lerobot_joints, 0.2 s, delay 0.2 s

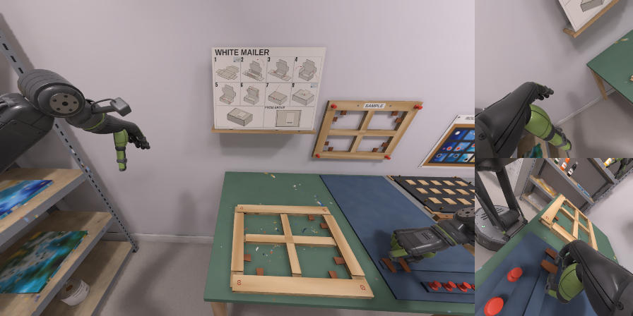R joints 70 70 -94 50 137 -88 -120, 390 -517 22, 0 7 -100, 0 100 7, 8, tips 18 30 107, 18 63 108, 7 44 64, -9 41 57, -21 41 52. L joints 94 64 -61 102 76 -91 34, 503 329 337, 1 0 -100, -100 0 -1, 96, tips 15 12 123, 21 -106 124, 4 -106 125, -13 -107 122, -28 -104 102. Torso joints 398. Base. Camera 112 3 588, 84 4 -54, 5 -100 0
{"right_j1.pos": 70.0, "right_j2.pos": 70.4, "right_j3.pos": -93.5, "right_j4.pos": 49.6, "right_j5.pos": 137.3, "right_j6.pos": -87.8, "right_j7.pos": -120.4, "right_grip.pos": 9, "right_thumb_x.pos": 17.8, "right_thumb_y.pos": 29.8, "right_thumb_z.pos": 106.7, "right_index_x.pos": 17.7, "right_index_y.pos": 63.0, "right_index_z.pos": 108.2, "right_middle_x.pos": 6.5, "right_middle_y.pos": 43.6, "right_middle_z.pos": 64.1, "right_ring_x.pos": -9.4, "right_ring_y.pos": 40.9, "right_ring_z.pos": 57.3, "right_little_x.pos": -21.3, "right_little_y.pos": 40.9, "right_little_z.pos": 51.9, "left_j1.pos": 93.7, "left_j2.pos": 63.6, "left_j3.pos": -60.7, "left_j4.pos": 102.2, "left_j5.pos": 75.7, "left_j6.pos": -91.3, "left_j7.pos": 34.5, "left_grip.pos": 100, "left_thumb_x.pos": 15.0, "left_thumb_y.pos": 12.0, "left_thumb_z.pos": 123.1, "left_index_x.pos": 21.1, "left_index_y.pos": -105.7, "left_index_z.pos": 124.2, "left_middle_x.pos": 4.0, "left_middle_y.pos": -106.2, "left_middle_z.pos": 125.3, "left_ring_x.pos": -12.5, "left_ring_y.pos": -106.9, "left_ring_z.pos": 121.5, "left_little_x.pos": -28.1, "left_little_y.pos": -104.4, "left_little_z.pos": 102.2, "t1.pos": 398.4, "forward.pos": 0.0, "left.pos": 0.0, "turn_left.pos": 0.0}

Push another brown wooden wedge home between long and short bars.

{"right_j1.pos": 73.2, "right_j2.pos": 78.4, "right_j3.pos": -91.0, "right_j4.pos": 66.5, "right_j5.pos": 136.4, "right_j6.pos": -77.6, "right_j7.pos": -102.2, "right_grip.pos": 0, "right_thumb_x.pos": 18.2, "right_thumb_y.pos": 36.5, "right_thumb_z.pos": 103.1, "right_index_x.pos": 18.8, "right_index_y.pos": 55.0, "right_index_z.pos": 104.6, "right_middle_x.pos": 6.5, "right_middle_y.pos": 44.6, "right_middle_z.pos": 62.7, "right_ring_x.pos": -10.2, "right_ring_y.pos": 42.7, "right_ring_z.pos": 56.0, "right_little_x.pos": -21.1, "right_little_y.pos": 41.3, "right_little_z.pos": 51.2, "left_j1.pos": 93.7, "left_j2.pos": 63.6, "left_j3.pos": -60.6, "left_j4.pos": 102.2, "left_j5.pos": 75.7, "left_j6.pos": -91.3, "left_j7.pos": 34.5, "left_grip.pos": 100, "left_thumb_x.pos": 15.0, "left_thumb_y.pos": 12.0, "left_thumb_z.pos": 123.1, "left_index_x.pos": 21.1, "left_index_y.pos": -105.6, "left_index_z.pos": 124.2, "left_middle_x.pos": 4.0, "left_middle_y.pos": -106.2, "left_middle_z.pos": 125.3, "left_ring_x.pos": -12.6, "left_ring_y.pos": -106.9, "left_ring_z.pos": 121.5, "left_little_x.pos": -28.2, "left_little_y.pos": -104.4, "left_little_z.pos": 102.2, "t1.pos": 398.5, "forward.pos": 0.0, "left.pos": 0.0, "turn_left.pos": 0.0}
